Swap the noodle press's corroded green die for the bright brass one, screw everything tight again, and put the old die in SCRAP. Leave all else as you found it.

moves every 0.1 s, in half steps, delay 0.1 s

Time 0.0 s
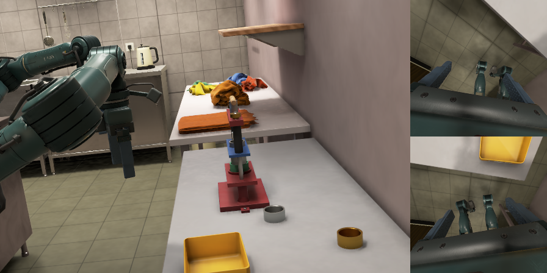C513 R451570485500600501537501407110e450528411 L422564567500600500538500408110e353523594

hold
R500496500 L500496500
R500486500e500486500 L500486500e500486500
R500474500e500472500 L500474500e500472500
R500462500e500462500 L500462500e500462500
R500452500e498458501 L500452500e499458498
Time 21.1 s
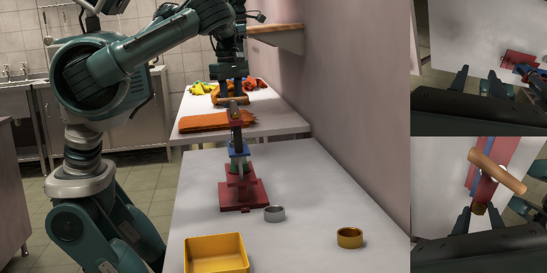C513 R513563600500600500407500463036e502495527 L525539657500600500503500400042e465494700

R500502500500610500500e486472508
R502500499500612500500
R500500500499612498500
R500500500499610498500
R500500500500610500500
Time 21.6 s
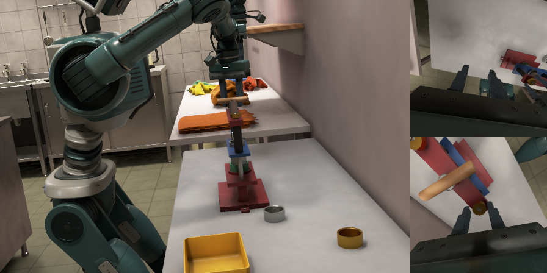C513 R513563600500600500421500561036e498488530 L525539657500600500503500400042e465494700

R500500500500612500500e481468514
R500502500500612500500
R499502498499610498500
R499500498499610498500
R500500500500610500500
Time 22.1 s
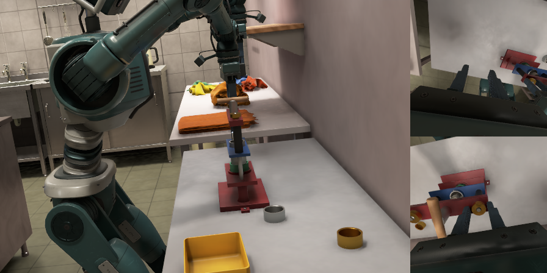C513 R513564600500600500503500600036e494481533 L525539657500600500503500400042e465494700

R500500500502612499500e472470525
R500500500500612500500
R500500500500610500500
R502500499499602498500
R499500498499564498500
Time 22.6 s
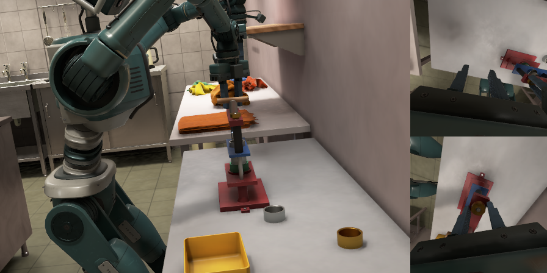C513 R513564600500600500592500539036e485472541 L525539657500600500503500400042e465494700

R500500500500524500500
hold
R500500500500498500464
R500500500500498500500
R500500500
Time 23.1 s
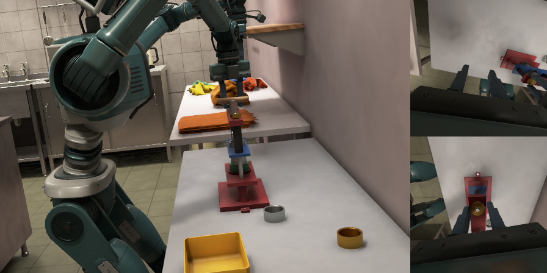C513 R513564600500600500598500521030e484472542 L525539657500600500503500400042e465494700

hold
R502500499500492500500
R502500499500454500500
R502500499500412500500
R500500500500394500500
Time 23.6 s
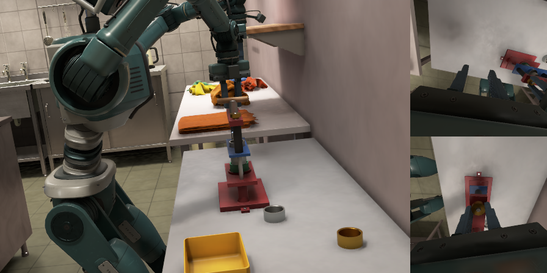C513 R513564600500600500590500543026e487474539 L525539657500600500503500400042e465494700

R500498500501390502500
R500498500501390502500
R500498500500390500500
R499498498498390501500
R498498499499390502500e520526484
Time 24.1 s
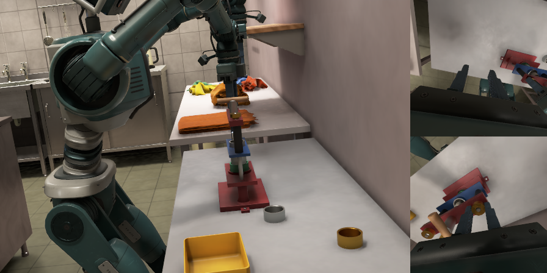C513 R514564600501600500509500600026e495482532 L525539657500600500503500400042e465494700

R498496499499390502500
R499496498498388501500
R499496496498388501500
R499496496498390501500
R499496496498390501500
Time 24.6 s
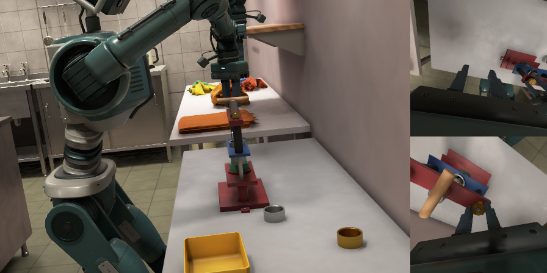C513 R513564601500600501419500558026e500490529 L525539657500600500503500400042e465494700

R499494496498390501500e510522493
R501494496498390501500
R501494496498390501500
R503494495498390501500
R503492495498390501500e505514496
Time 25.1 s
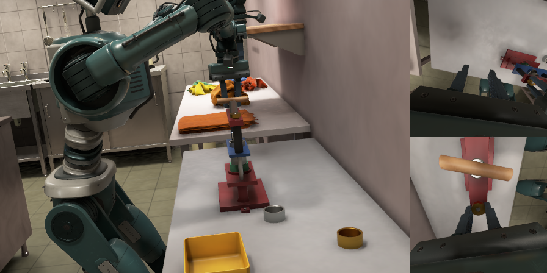C513 R513564601500600501408500460026e503498526 L525539657500600500503500400042e465494700

R503492495498390501500
R503492497498390499500
R503492497498390499500
R505492496498390499500
R506490498498390499500
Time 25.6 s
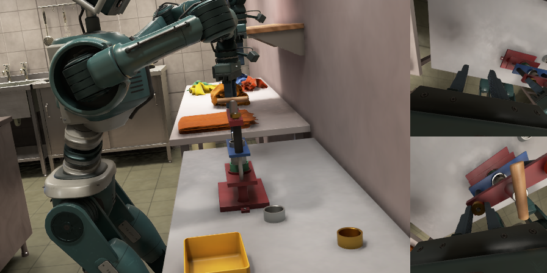C513 R513564600500600501487501401026e505504525 L525539657500600500503500400042e465494700

R506490498498390499500e502508501
R504490501499390498500e501502502
R504490501499388498500
R504490501499388498500
R504488501499398498500
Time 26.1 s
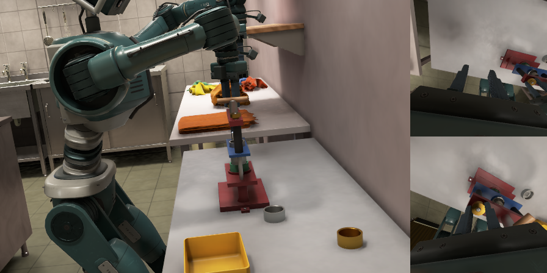C513 R513564600499600500579501439026e506508525 L525539657500600500503500400042e465494700

R503488503499436498500
hold
hold
hold
R503488503502500499510
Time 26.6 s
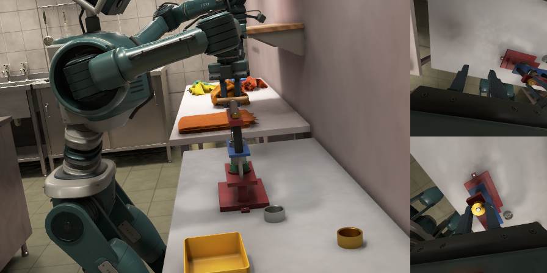C513 R513564600500600500596500473026e507509525 L525539657500600500503500400042e465494700

hold
hold
R498500501
R498502501498526501500
R498502501500568500500
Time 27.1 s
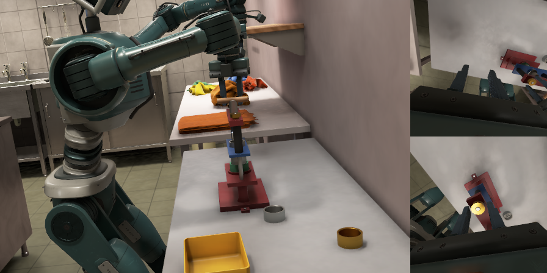C513 R514562600500600500594500467036e506508525 L525539657500600500503500400042e465494700

R500502500499600498500
R500500500499610498500e494478502
R500500500500610500500
R500500500500610500500
R500502500502610499500
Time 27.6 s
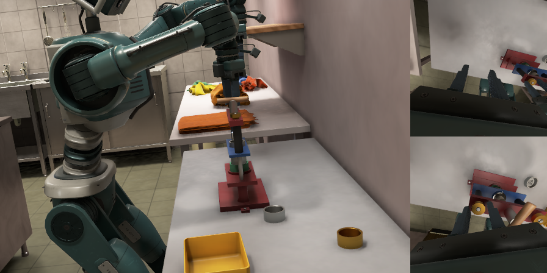C513 R514562600500600500525500403036e505504526 L525539657500600500503500400042e465494700

R498500501502610499500e494478500
R500500500500612500500
R500500500500612500500
R500502500500610500500
R500500500500610500500e491476505
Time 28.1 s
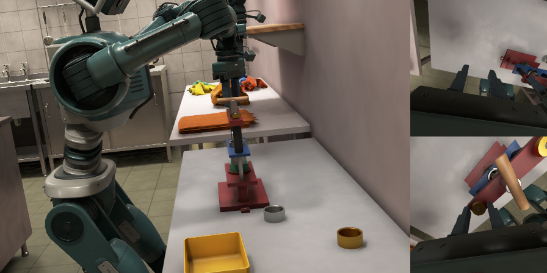C513 R513563600500600500429500430036e504499526 L525539657500600500503500400042e465494700

R500500500499610498500
R500500500499610498500
R500502500502610499500
R501502498502610499500e487472506
R499500498500610500500
